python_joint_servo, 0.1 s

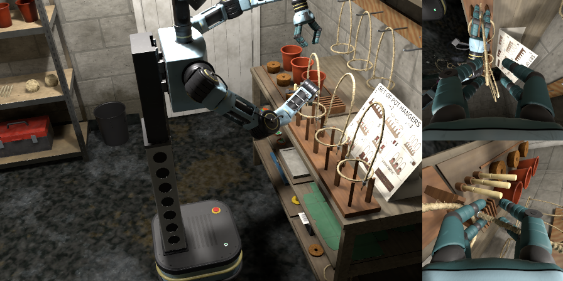R joints 46 12 -52 71 72 -49 -39, 587 79 909, 28 76 -59, 20 55 81, 20, tips 18 -18 131, 19 18 131, -19 17 131, -19 -18 131. L joints 101 31 -81 69 110 -82 -141, 591 89 1159, 14 -47 -87, 99 1 15, 30, tips 19 23 131, 19 -23 131, -19 -23 131, -19 23 131. Torso joints 721. Base. Camera -102 -1537 1931, 12 80 -59, 98 -19 -7
right.servo_j([0.805, 0.218, -0.901, 1.237, 1.260, -0.855, -0.686])
right.gripper.move(0.020)
right.move_thumb(0.018, -0.018, 0.131)
right.move_index(0.019, 0.018, 0.131)
right.move_middle(-0.019, 0.017, 0.131)
right.move_ring(-0.019, -0.018, 0.131)
left.servo_j([1.768, 0.545, -1.419, 1.205, 1.927, -1.434, -2.461])
left.gripper.move(0.030)
left.move_thumb(0.019, 0.023, 0.131)
left.move_index(0.019, -0.023, 0.131)
left.move_middle(-0.019, -0.023, 0.131)
left.move_ring(-0.019, 0.023, 0.131)
torso.move(0.721)
base.move(0.000, 0.000, 0.000)

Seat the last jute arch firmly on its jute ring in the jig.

right.servo_j([0.803, 0.217, -0.901, 1.234, 1.261, -0.852, -0.691])
right.gripper.move(0.021)
right.move_middle(-0.019, 0.018, 0.131)
right.move_ring(-0.019, -0.018, 0.132)
left.servo_j([1.740, 0.389, -1.372, 0.970, 2.045, -1.524, -2.528])
torso.move(0.723)
